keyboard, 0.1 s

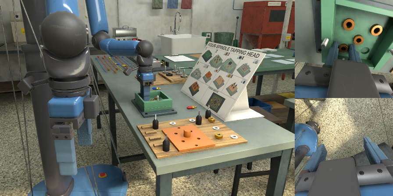R -136 259 421, 0 100 0, -4 0 -100, 94. L -10 374 1075, 0 100 0, 30 0 -95, 28. Base. Camera 415, 0 33 94, 100 0 0

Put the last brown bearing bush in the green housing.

L> r11 z7
